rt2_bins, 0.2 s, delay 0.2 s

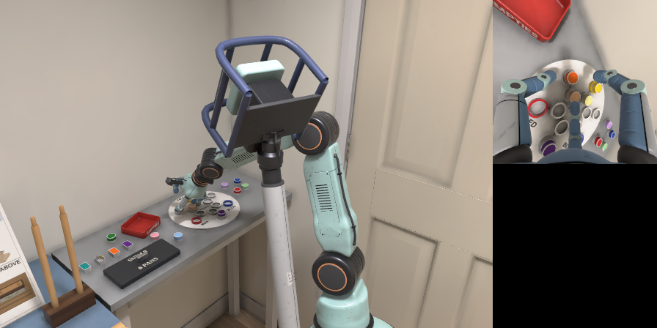R 522 234 72, 62 19 -76, 61 -72 32, 65, tips 0 -41 147, 35 20 147, -35 20 147. Base. Camera -656 670 787, 78 -46 -42, -51 -86 0

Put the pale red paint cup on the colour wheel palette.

0 109 160 127 127 129 140 137 128 128 128 128 128 128 128 128 128 128 128 128
